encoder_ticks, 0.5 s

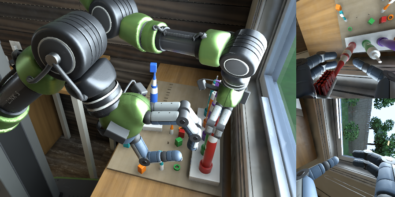R joints 10 -11 141 -1 -105 -3, 502 -300 341, 89 -15 -43, 43 -3 90, 29, tips 0 -24 129, 12 23 131, -12 23 131. L joints -32 43 51 -25 -99 -90, 607 -99 192, -18 -20 -96, 44 86 -26, 33, tips 0 24 129, 12 -27 131, -12 -26 130. Torso joints 763. Base. Camera 446 -545 623, -4 80 -60, 100 5 1
2167,1925,3650,2033,854,2016,29,0,-24,129,12,23,131,-12,23,131,1682,2541,2627,1763,925,1028,33,0,24,129,12,-27,131,-12,-26,130,763,0,0,2048

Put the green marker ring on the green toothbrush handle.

2167,1925,3650,2033,854,2016,30,0,-24,130,12,23,131,-12,23,131,1682,2543,2704,1756,855,994,33,0,26,129,12,-25,130,-12,-25,131,763,0,0,2048
